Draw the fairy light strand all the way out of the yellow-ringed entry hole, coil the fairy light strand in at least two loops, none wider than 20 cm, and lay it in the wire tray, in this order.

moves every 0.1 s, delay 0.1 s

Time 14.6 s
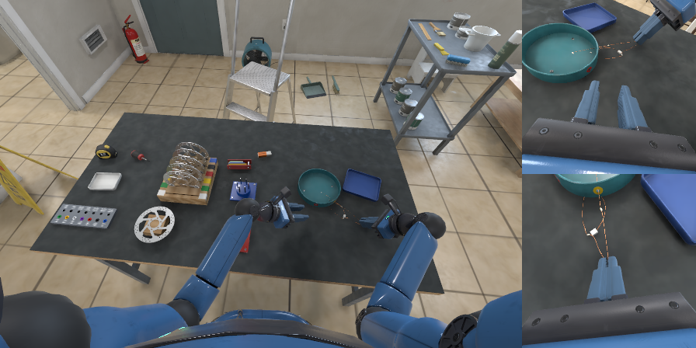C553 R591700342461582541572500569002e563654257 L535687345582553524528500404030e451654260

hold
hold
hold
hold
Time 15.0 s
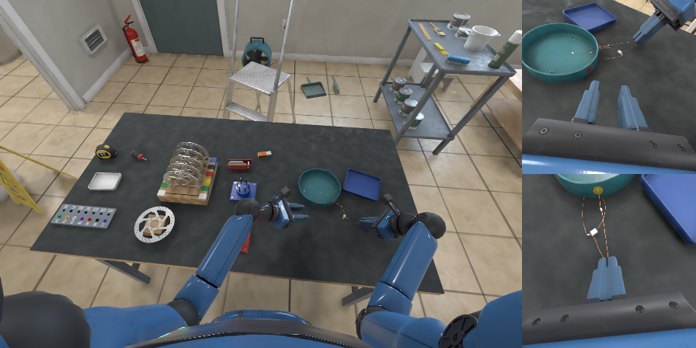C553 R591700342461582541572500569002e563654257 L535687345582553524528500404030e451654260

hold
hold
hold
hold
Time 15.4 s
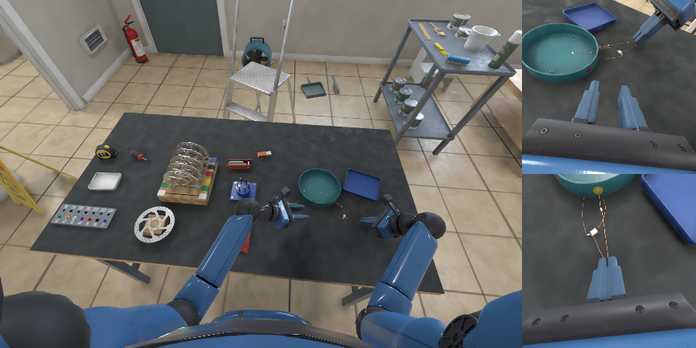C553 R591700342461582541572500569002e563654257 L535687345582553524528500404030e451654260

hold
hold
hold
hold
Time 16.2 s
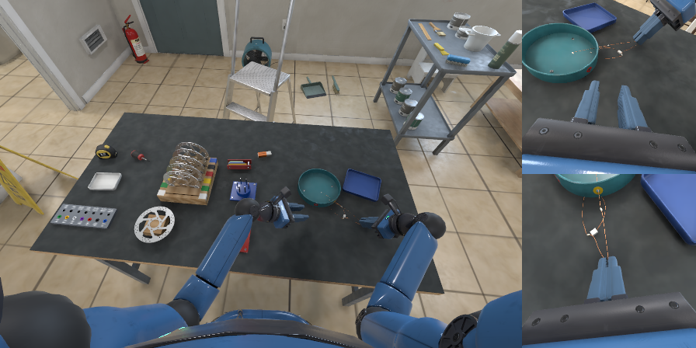C553 R591700342461582541572500569002e563654257 L535687345582553524528500404030e451654260

hold
hold
hold
hold
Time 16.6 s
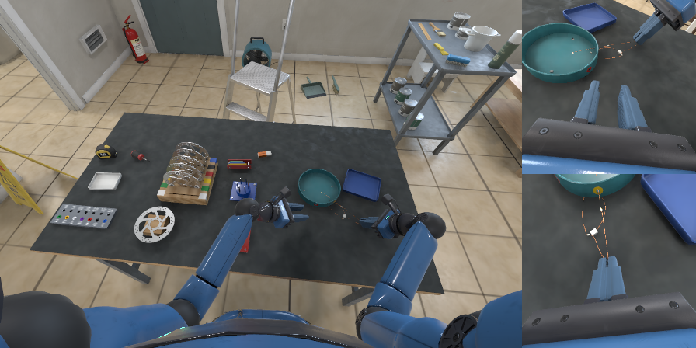C553 R591700342461582541572500569002e563654257 L535687345582553524528500404030e451654260

hold
hold
hold
hold
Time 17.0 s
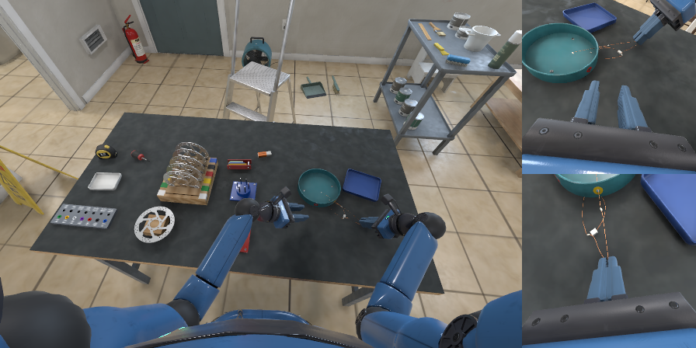C553 R591700342461582541572500569002e563654257 L535687345582553524528500404030e451654260

hold
hold
hold
hold
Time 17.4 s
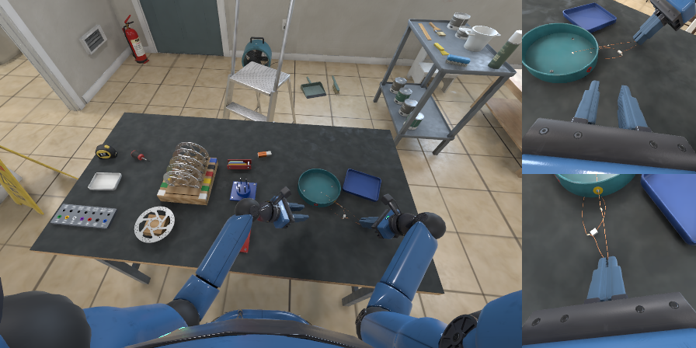C553 R591700342461582541572500569002e563654257 L535687345582553524528500404030e451654260

hold
hold
hold
hold
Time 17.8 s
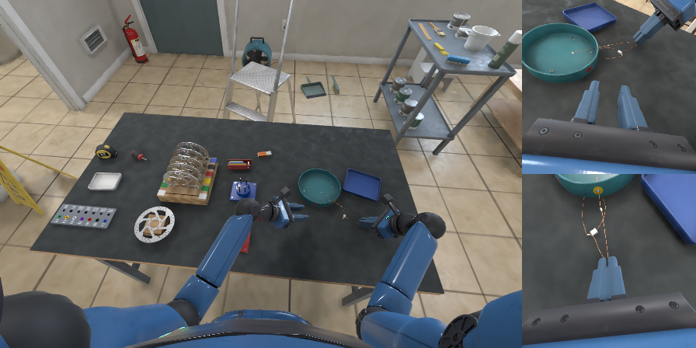C553 R591700342461582541572500569002e563654257 L535687345582553524528500404030e451654260

hold
hold
hold
hold
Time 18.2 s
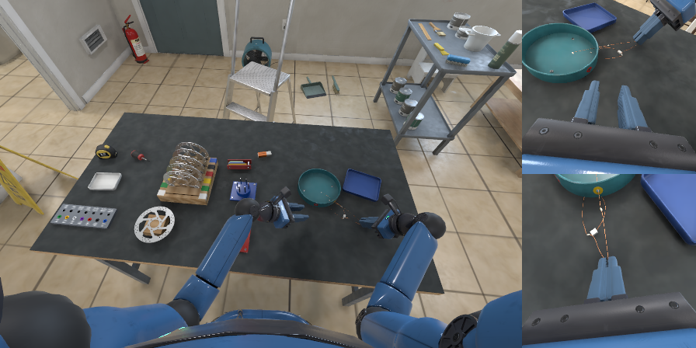C553 R591700342461582541572500569002e563654257 L535687345582553524528500404030e451654260

hold
hold
R500500500500500500518
hold
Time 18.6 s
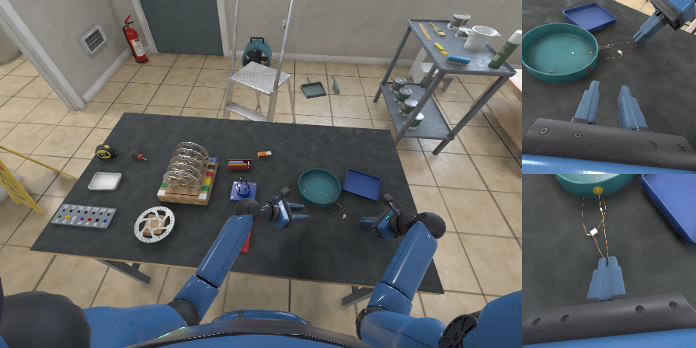C553 R591700342461582541572500569002e563654257 L535687345582553524528500404030e451654260

hold
hold
hold
hold
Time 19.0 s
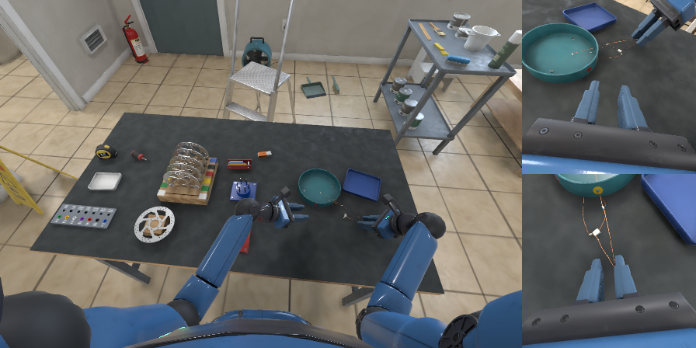C553 R591700342461582541572500569020e563654257 L535687345582553524528500404030e451654260

hold
hold
hold
hold
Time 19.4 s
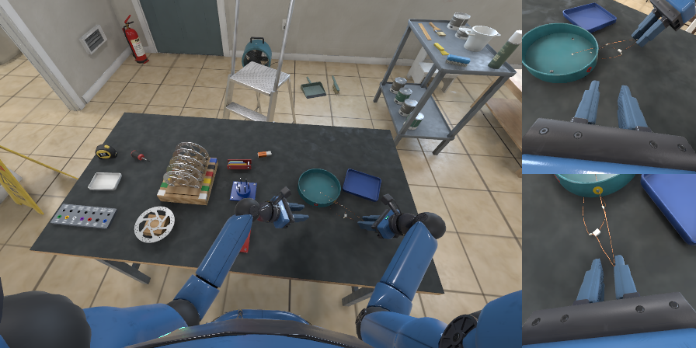C553 R591700342461582541572500569020e563654257 L535687345582553524528500404030e451654260

R498498502
R489494512
R480491521
R476493525
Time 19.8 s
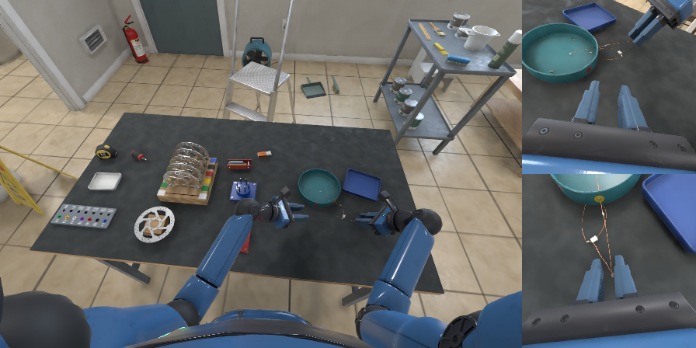C553 R587699346461582541572500569020e563654257 L535687345581553524528500404030e451654260

R476497525
R479501522
R483503518
R486506515
